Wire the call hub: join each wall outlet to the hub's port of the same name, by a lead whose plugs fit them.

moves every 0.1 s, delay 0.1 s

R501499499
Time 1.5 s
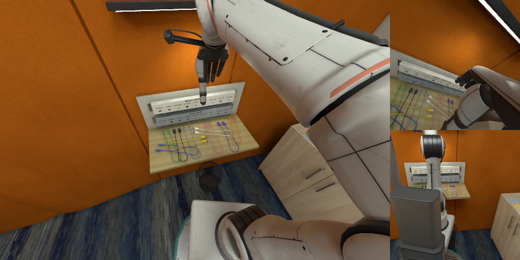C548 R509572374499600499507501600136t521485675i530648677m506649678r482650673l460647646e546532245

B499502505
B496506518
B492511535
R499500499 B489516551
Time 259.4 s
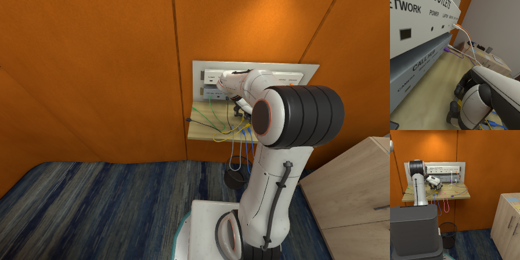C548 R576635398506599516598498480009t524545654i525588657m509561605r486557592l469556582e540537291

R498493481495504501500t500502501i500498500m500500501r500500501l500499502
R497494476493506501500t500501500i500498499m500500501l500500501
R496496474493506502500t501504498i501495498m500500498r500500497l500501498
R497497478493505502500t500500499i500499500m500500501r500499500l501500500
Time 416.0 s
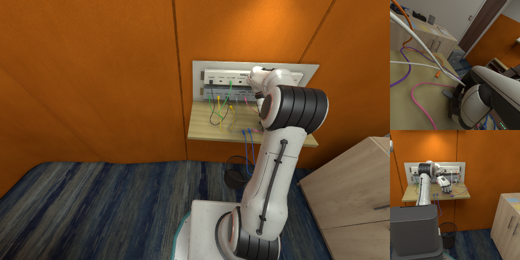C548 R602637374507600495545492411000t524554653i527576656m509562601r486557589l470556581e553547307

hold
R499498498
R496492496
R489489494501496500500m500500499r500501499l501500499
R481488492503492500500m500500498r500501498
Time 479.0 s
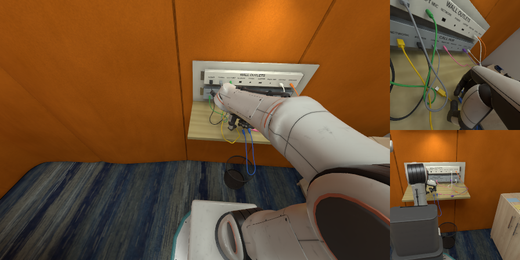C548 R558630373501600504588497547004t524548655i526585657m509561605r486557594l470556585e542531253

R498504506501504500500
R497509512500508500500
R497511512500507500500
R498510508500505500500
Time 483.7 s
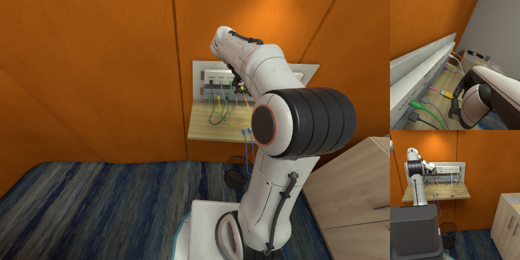C548 R565597402505598518599498487000t524555654i526576656m509562597r486559586l469557578e538535286

R500499499501500500500
hold
R501500503501501500500
R501500513501502499500
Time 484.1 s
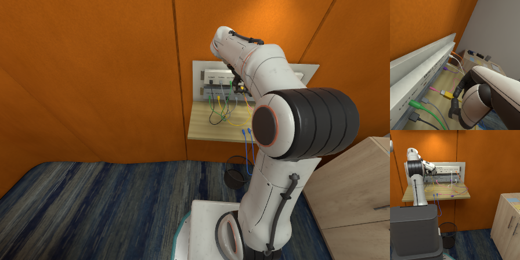C548 R564597402505598519599498487000t524555654i526576656m509562597r486559586l469557578e538535286

R501501521502504499500
R501501522502504499500
R501501516502503499500
R501500507
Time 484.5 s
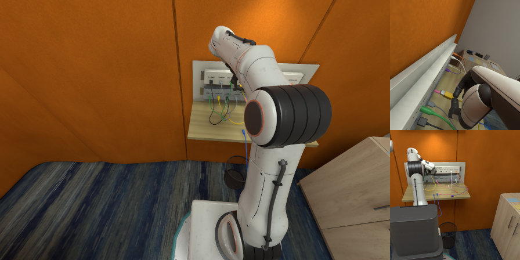C548 R565598410507598520598497482000t524555654i526576656m509562597r486559586l469557578e537539294

R501499501
hold
hold
hold
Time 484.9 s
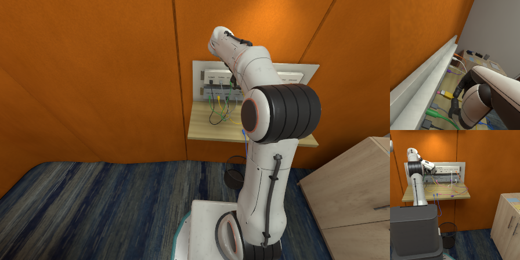C548 R565598412508597521598496481000t524555654i526576656m509562597r486559586l469557578e537540296

hold
R500498498
hold
hold
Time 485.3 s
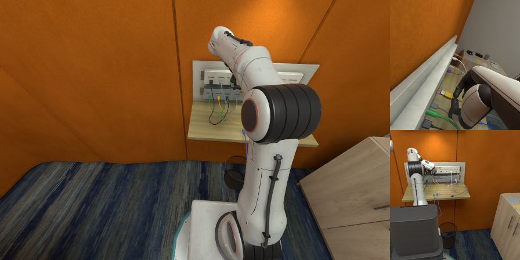C548 R565598412508597521598496481000t524555654i526576656m509562597r486559586l469557578e537539296

hold
hold
hold
R501499499
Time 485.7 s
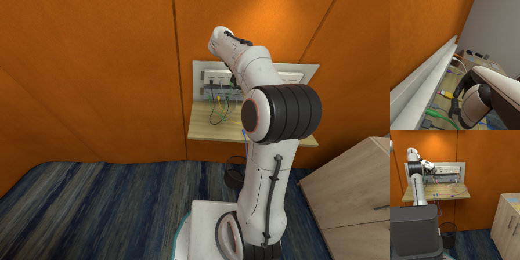C548 R565598412508597521598496481000t524555654i526576656m509562597r486559586l469557578e537539296

R501499502
R502500505
R502500506
R501499505
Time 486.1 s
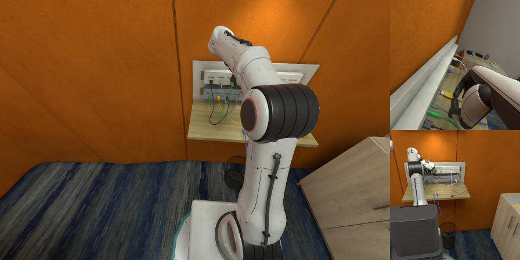C548 R565598413508597521598496481000t524555654i526576656m509562597r486559586l469557578e537540297

R501499504
R501499503
hold
hold
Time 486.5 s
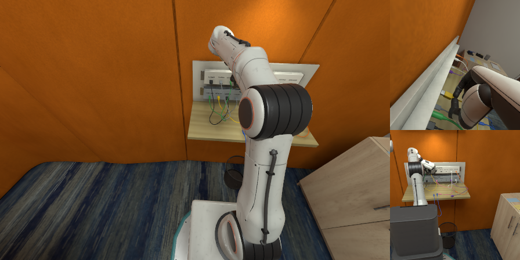C548 R566598416508597521598496481000t524555654i526576656m509562597r486559586l469557578e537541300

hold
hold
R500498499502500500500
R500496499503500500500
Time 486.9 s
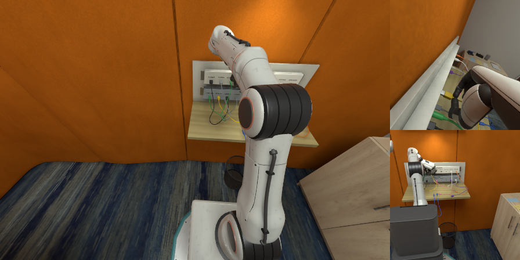C548 R566598416508597521598496481000t524555654i526576656m509562597r486559586l469557578e537541300

R500495499503500500500
R500496499503500500500m500500501l501500501
R500498501
R501498502
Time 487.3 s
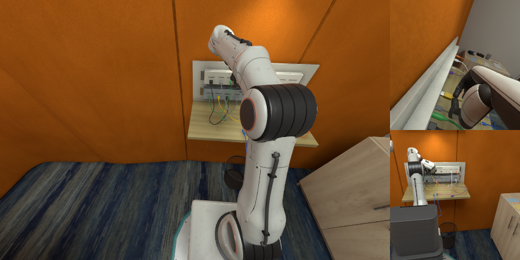C548 R566596416508596526598497481000t524555654i526576657m509562597r486559586l470556578e537540297

hold
hold
Ri501496498
Rt502504498i501495498m500500499r499500499l500501499
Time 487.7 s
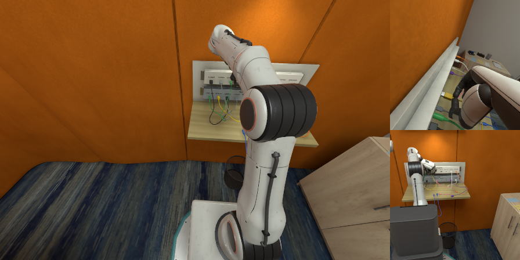C548 R566596417508596526598497481000t523555654i526576656m509562597r486559586l470557578e537540298

Rt502505498m500500498
R501499501i501494497
R501499503t502507497m499500500
Ri501493497
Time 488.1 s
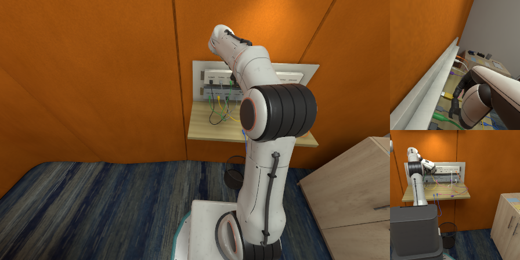C548 R566596417508596526598497481000t523555654i527576656m509562596r485559586l469557578e537540298

Rt502508496i501493496m500500501
Ri501492496
hold
Rt502510495i502491495m500500499r500500499
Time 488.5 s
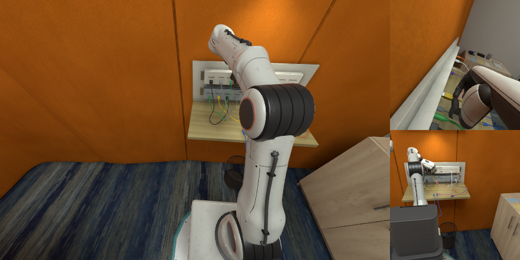C548 R566596418508596526598497481000t523555654i526575656m509562596r485559586l469557578e537541299

R501499502
R501499504
R501500505t503511495i502489494m500500499r500500499l501500499
R501500506
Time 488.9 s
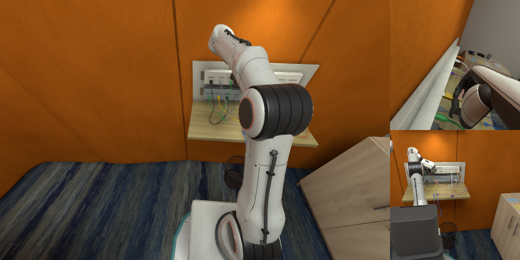C548 R566596418508596526598497481000t523556654i527576656m509562595r486559585l469557577e537541300

R502499507t503512494i502488493m500501498r500501498l501501498
R502499508
R502500508t503514493i502487493
R501500509
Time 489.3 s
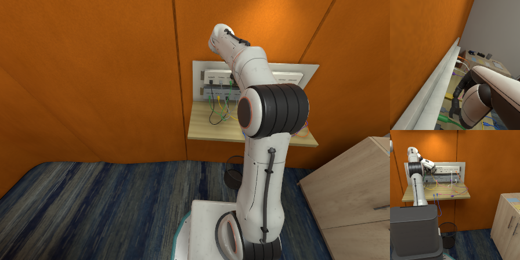C548 R566596420508596526598497481000t523556654i526576656m509563593r486560583l470558575e537542302

R501500510t504514493i503486492m500500499r500500498l500500499
R502500510500500499500t504515492i503485491m500500498
hold
Rt504516491i503483490m500500498r500501499l500500499
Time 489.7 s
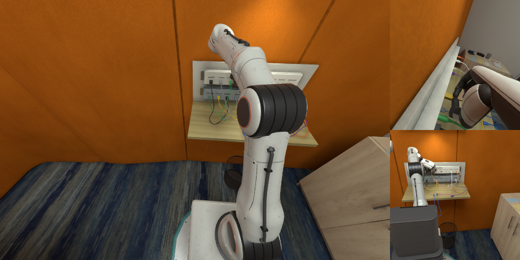C548 R566596420508596526598498479000t524557654i528577657m509563592r486560582l469558574e537542303

hold
hold
R502500510t505517490i504482490m500501499r499501499l501501499
hold
R502500508t505516491i504483490l500500499
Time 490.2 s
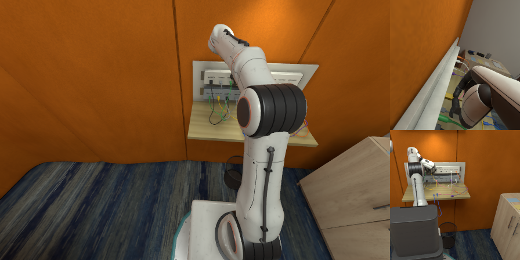C548 R566596420508596526598497480000t522557654i526576656m509563590r486561581l469558573e537542303

R501500501t504509494i502490494m500498504r500499502l501499502
R500500496t503498498i500502498m500496508r500497508l501497508
R500500495t502492500i499508500m499498513r500497511l501497510
R500499495t502492501i499510501
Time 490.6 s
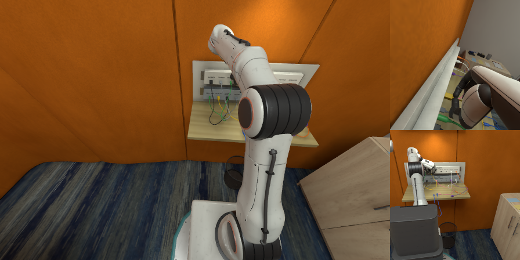C548 R566596419508596526598497481000t524555653i526577655m509561596r485559586l469556578e537541300

R500499496i499507502m500501506r500498504l501499503
R500498497t500498501i500502501m500501503r500500503l501500502
R500494496i500499500r500500502
R500489494
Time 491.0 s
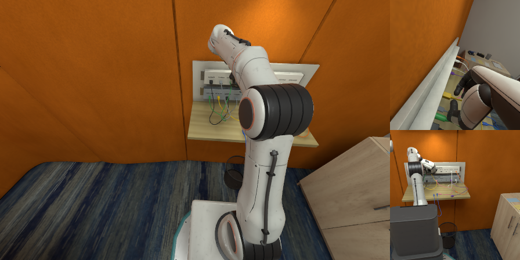C548 R566596418508596526598497480004t525549655i525586657m509561604r486557593l470555584e537541299

R500486491
R501487487
R504493479499501501500
R508498469498502502500
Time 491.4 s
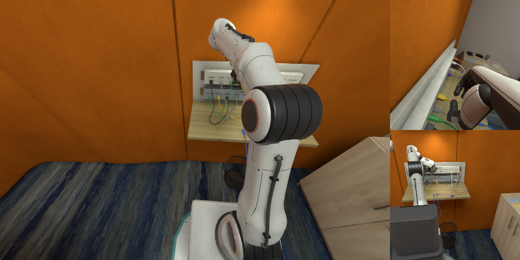C548 R566591414508596526598497480004t525548655i526585657m509562605r486557594l470555584e537539296

R512501458496502503500
R513502452495502503500
R513506450495503503500
R511512450495503503500
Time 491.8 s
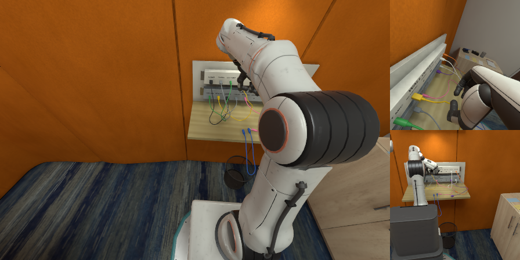C548 R569591398505597522598500478004t525548655i526585657m509562605r486557594l470555584e539534282

R511516451494503503500
R509520453494503503500
R509523454494503503500
R508528458494504503500
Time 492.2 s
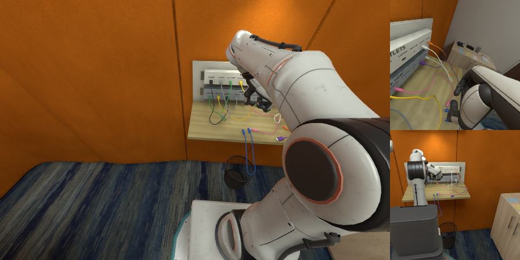C548 R573598376501599516597503474004t525548655i526585657m509562605r486557594l470555584e541531266

R506536469494504503500
R504545480494503502500
R501548490495502502500
R501545496496502502500
